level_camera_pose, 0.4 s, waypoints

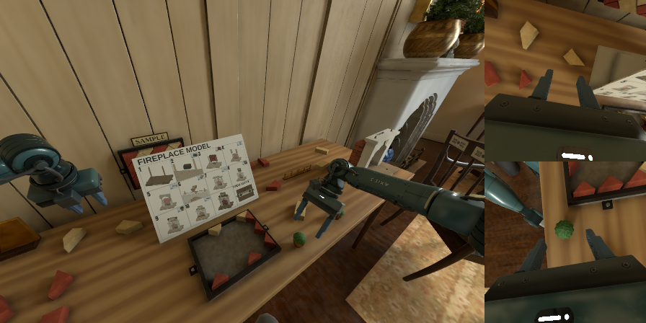R 214 456 343, -47 81 -35, -60 0 80, 74. L -424 340 323, -16 94 30, 87 -1 50, 45. Base. Camera 533, 0 52 85, 100 0 0
R554614336453581465440500580074 L394585331484594530587499550045 B500500500

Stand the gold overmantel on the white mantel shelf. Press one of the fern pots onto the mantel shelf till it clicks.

L375586331471594518551500586045
